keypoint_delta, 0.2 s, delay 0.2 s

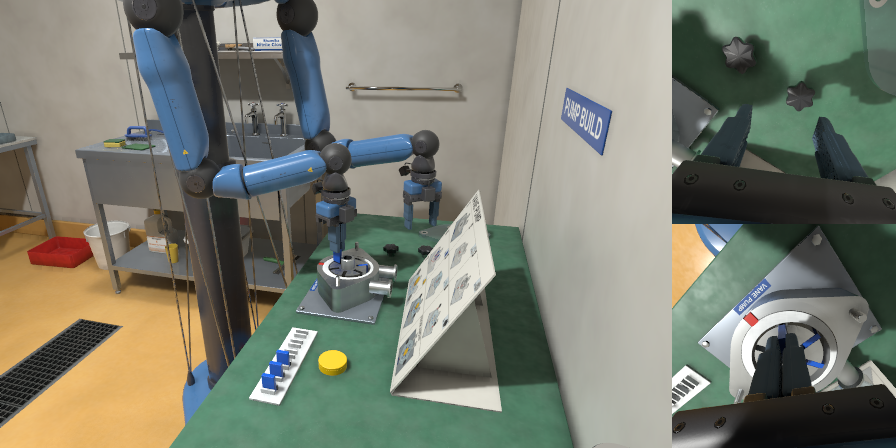R -4 480 1020, 1 100 0, 72 0 70, 7. L 233 481 1173, 0 100 0, 96 0 28, 66. Base. Camera 596, -1 38 92, 100 2 0

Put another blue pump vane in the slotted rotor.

R501523500504500504494500495 L500500500 B500500500
